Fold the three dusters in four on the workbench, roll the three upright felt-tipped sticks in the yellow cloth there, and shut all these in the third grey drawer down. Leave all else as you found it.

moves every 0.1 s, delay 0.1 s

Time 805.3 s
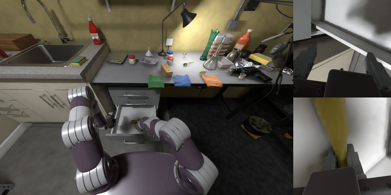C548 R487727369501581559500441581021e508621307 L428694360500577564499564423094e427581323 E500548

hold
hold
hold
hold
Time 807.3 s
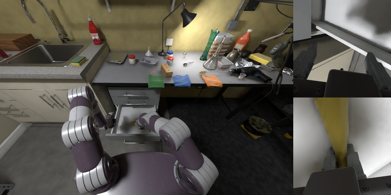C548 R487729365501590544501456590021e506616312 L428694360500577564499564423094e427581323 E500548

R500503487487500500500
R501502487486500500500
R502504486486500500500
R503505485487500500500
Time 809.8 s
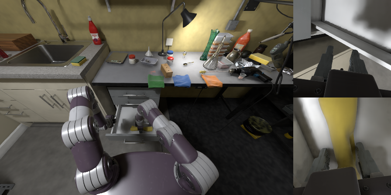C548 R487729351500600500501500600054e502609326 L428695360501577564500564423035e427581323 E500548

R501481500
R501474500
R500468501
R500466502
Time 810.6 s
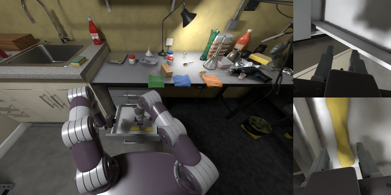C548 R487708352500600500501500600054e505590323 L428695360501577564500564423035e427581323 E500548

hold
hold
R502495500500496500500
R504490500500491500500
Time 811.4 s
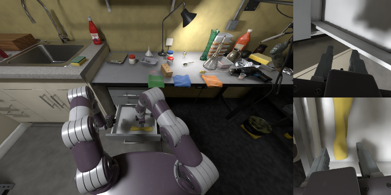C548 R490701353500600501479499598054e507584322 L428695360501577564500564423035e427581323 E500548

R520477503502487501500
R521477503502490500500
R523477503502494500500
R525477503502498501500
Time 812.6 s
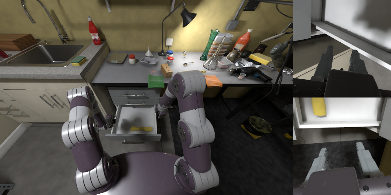C548 R527671359495596528482471594054e535555313 L427695360501577564500564423035e427581323 E500548

R544480509515512501500
R545480508515512501500
R544480507515512500500
R543480507515512499500
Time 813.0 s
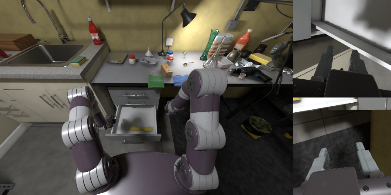C548 R546663363499587549499451587054e545549307 L427694360501577564500564423035e427581323 E500548

R543479507516512499500
R543478507516512498500
R543477507515512497500
R544476506515511497500
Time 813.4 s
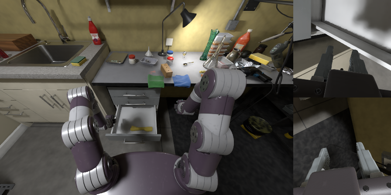C548 R564653366511574567512432573054e553546303 L427694360501577564500564423035e427581323 E500548

R546475506516511496500
R546474506516512496500
R545474505515511495500
R544475505514511495497
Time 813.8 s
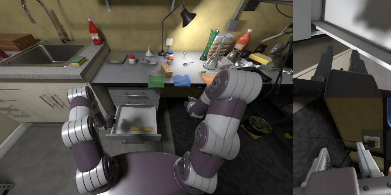C548 R584643368526556579518417553054e559545300 L427694360501577564500564423035e427581323 E500548

R542477505513510495500
R539479504512509494500
R536481504511507495500
R532484504510506496500
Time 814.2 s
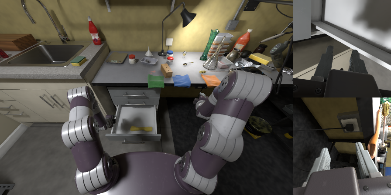C548 R601633369541539583517408535051e565546299 L427694360501577564500564423035e427581323 E500548

R529485504509503496500
R527486504508500496500
R525486505507497496500
R524487505507493496500
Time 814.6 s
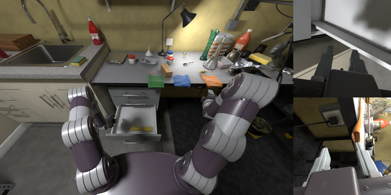C548 R614627371544526586512403523051e572549299 L427694360501577564500564423035e427581323 E500548

R522488504507490497500
R519489504507488498500
R517490505506485498500
R515491505505483499500
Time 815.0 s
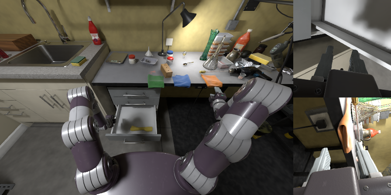C548 R623622374531515594505401514051e581552297 L427694360501577564500564423035e427581323 E500548

R512493503504483499500
R509495502504484499500
R506497502503487500500
R504497501501491500500
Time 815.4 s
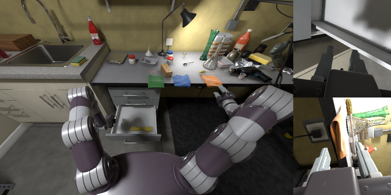C548 R628620376507509599501400509051e592558294 L427694360501577564500564423035e426581323 E500548

hold
R500499499500499500500
hold
hold
hold
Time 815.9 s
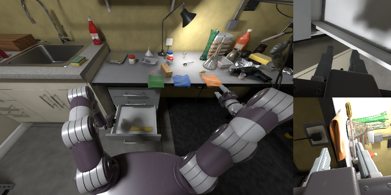C548 R629620376501509600500400509051e595560294 L427694360500577564500564423035e426581323 E500548

hold
R498498499
hold
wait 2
R500501503500500500503
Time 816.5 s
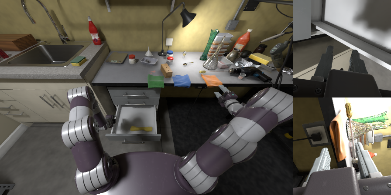C548 R629620376501509600500400509051e594559294 L427694360500577564500564423035e426581323 E500548

R499503508500500500504
R499504513
R500505516
R499504519
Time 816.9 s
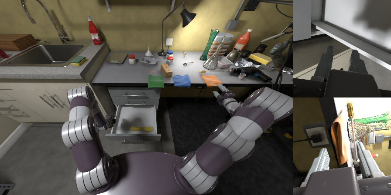C548 R629622381501509600500400509055e595561296 L427694360500577564500564423035e426581323 E500548

R499502521
R499500521
R500499518
R500498514
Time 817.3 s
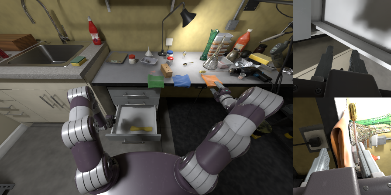C548 R629623390501509600500400509055e594565301 L427694360500577564500564423035e426581323 E500548

R500499509
R499499505
hold
hold
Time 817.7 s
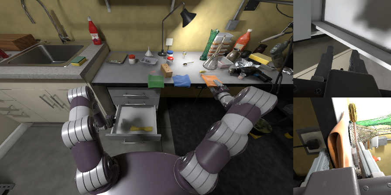C548 R629623394501509600500400509055e594567304 L427694360500577564500564423035e426581323 E500548

hold
R500497499501500500487
R500497499501500500471
R500497499500500500500
R499496499500500500486
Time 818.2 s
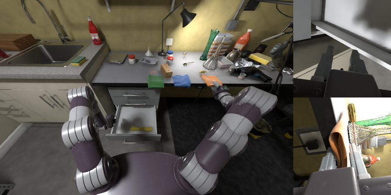C548 R629623394501508600500400508026e594567304 L427694360500577564500564423035e426581323 E500548

R499496499
R499496499500500500494
R500497499500500500494
R500497499
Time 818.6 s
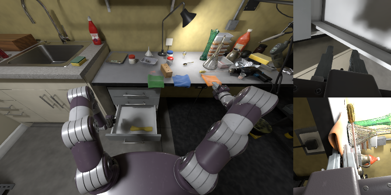C548 R629622394501508600500400508008e594566304 L427694360500577564500564423035e426581323 E500548

hold
hold
hold
R499492496498500500500
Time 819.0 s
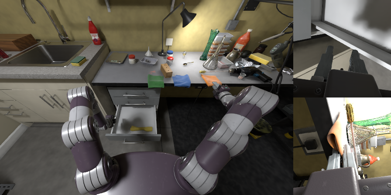C548 R629621394501509600500400508008e593566303 L427694360500577564500564423035e426581323 E500548

R499484493496500500500
R499481487493500500500 L500499499
R499483481491500500500
R498491471487499500500
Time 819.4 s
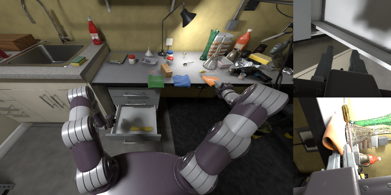C548 R629615390501516599501401516007e591560300 L427694360500577564500564423035e427581323 E500548

R497500462484499500500
R496506458483500500500
R495508459483500500500
R492511467484500500500
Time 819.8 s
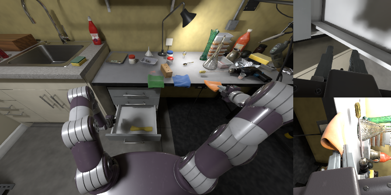C548 R627616374501538593501407538007e585550290 L427694360500577564500564423035e427581323 E500548

R486515475486500500500
R478522480487500500500
R472527482488500500500
R467529486490500500500
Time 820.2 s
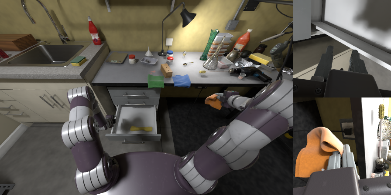C548 R620624363502556583501417556007e580544284 L427694360500577564500564423035e427581323 E500548

R464528489492499500500
R465525493494498500500
R466523497495498500500
R466520500
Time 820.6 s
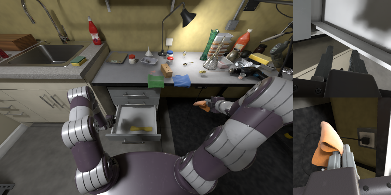C548 R605636360501564577500423564007e575543286 L427694360500577564500564423035e427581323 E500548

R466518501498500501500
R466517502498500501500
R465517503498500500500
R464517503498500500500
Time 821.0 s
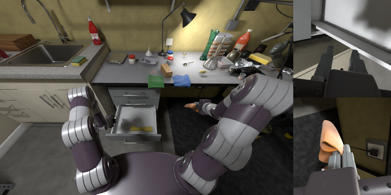C548 R590644361501567574501426567007e571544291 L427694360500577564500564423035e427581323 E500548

R464516504
R464515504499500500500
R464515504e485507519
R464515504499500500500e484508520
